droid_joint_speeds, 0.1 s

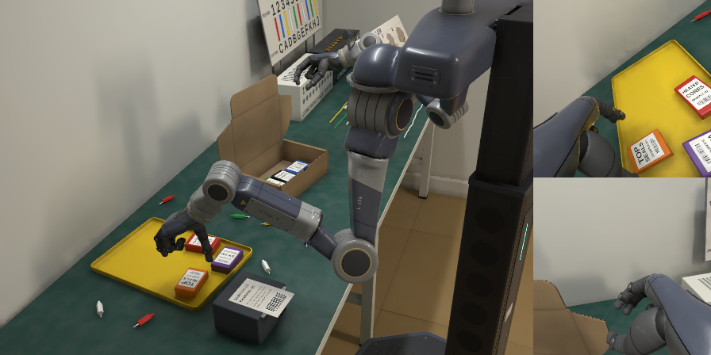R joints 58 41 -45 88 71 -62 15, 589 -255 238, 24 72 -65, 97 -16 18, 32, tips 15 23 125, 24 70 126, 6 70 125, -10 40 66, -22 39 59. L joints 87 23 -51 104 27 -82 -10, 410 459 102, 0 0 -100, -95 -32 0, 88, tips 15 5 124, 23 -95 127, 6 -99 126, -10 -40 66, -22 -39 60. Torso joints 592. Base. Camera -379 1111 858, 56 -67 -50, -79 -62 -5

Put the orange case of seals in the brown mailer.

[0.00, 0.00, 0.00, 0.00, 0.00, 0.00, 0.00, 0.67, 0.000, 0.000, 0.000, 0.000, 0.000, 0.000, 0.000, 0.000, 0.000, 0.000, 0.000, 0.000, 0.000, 0.000, 0.000, 0.08, -0.24, -0.03, -0.19, -0.11, 0.29, -0.23, 0.16, 0.000, 0.000, 0.000, 0.000, 0.000, 0.000, 0.000, 0.009, 0.004, 0.000, 0.000, 0.000, 0.000, 0.000, 0.000, 0.000, 0.000, 0.000, 0.00]
